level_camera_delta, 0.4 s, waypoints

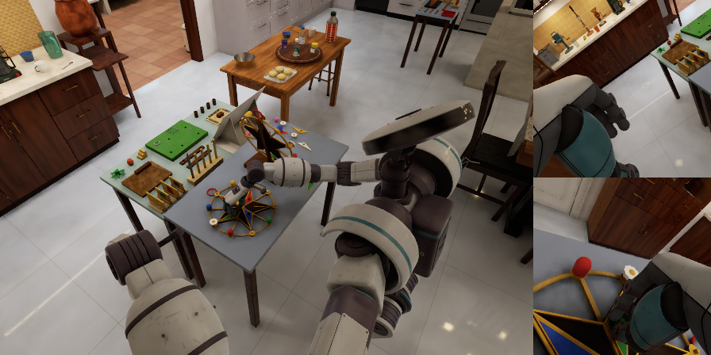R -177 1247 988, -5 100 1, -91 -4 -40, 0, tips 21 49 153, 35 69 155, 9 69 154. L -345 750 409, -3 100 2, 79 4 -62, 50, tips 21 -23 153, 34 -93 155, 9 -93 155. Base. Camera 2085, -1 71 70, 100 2 0

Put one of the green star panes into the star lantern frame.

R500500500500500500515t500491501i500507500m500508501 L500500500500500500501t500500500i500500500m500500500 B500500500
